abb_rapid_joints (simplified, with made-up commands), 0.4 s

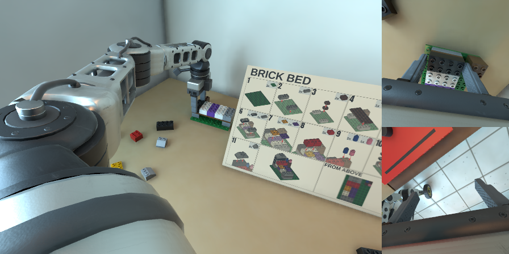R joints 91 1 82 87 89 98 92, 378 -530 184, 0 0 -100, 0 -100 0, 110. L joints 78 60 -88 45 91 -80 103, 482 565 50, 0 0 -100, 88 48 0, 69. Torso joints 346. Base. Head 54 40. Camera 89 69 469, 44 62 -65, 81 -58 0
T_ROB_R: MoveAbsJ [91.3,0.8,81.5,86.8,89.2,98.5,92.2], v10, fine, tool0;
T_ROB_R: g_MoveTo 110.0;
T_ROB_L: MoveAbsJ [78.3,59.9,-87.7,44.7,91.4,-80.1,102.9], v10, fine, tool0;
T_ROB_L: g_MoveTo 69.4;
Set_torso [346.5];
Set_base [0.0,0.0,0.0];
Set_head [54.5,40.4];

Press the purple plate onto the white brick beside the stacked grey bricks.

T_ROB_R: MoveAbsJ [91.2,0.7,81.6,87.0,89.2,98.4,92.1], v10, fine, tool0;
T_ROB_L: MoveAbsJ [83.2,72.3,-90.5,61.8,91.4,-82.6,106.7], v200, fine, tool0;
Set_base [0.1,0.0,0.0];
